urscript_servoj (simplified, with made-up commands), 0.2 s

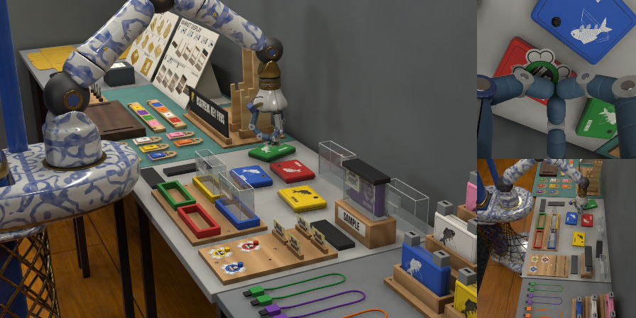R joints -6 43 -16 85 13 54 -104, 590 -39 112, -1 -1 -100, -3 100 -1, 6, tips 0 -12 132, 8 4 133, -11 6 132. Torso joints 547. Base. Camera -216 -1772 780, 35 87 -35, 92 -39 -4
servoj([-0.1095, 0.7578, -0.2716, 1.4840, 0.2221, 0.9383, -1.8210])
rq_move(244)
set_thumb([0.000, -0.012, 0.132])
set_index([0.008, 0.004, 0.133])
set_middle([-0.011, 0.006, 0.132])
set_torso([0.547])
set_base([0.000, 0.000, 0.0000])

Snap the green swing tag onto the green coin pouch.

servoj([-0.1556, 0.8352, -0.2092, 1.3650, 0.1904, 0.9621, -1.8591])
rq_move(255)
set_thumb([0.000, -0.006, 0.128])
set_index([-0.001, -0.001, 0.126])
set_middle([-0.002, 0.002, 0.126])
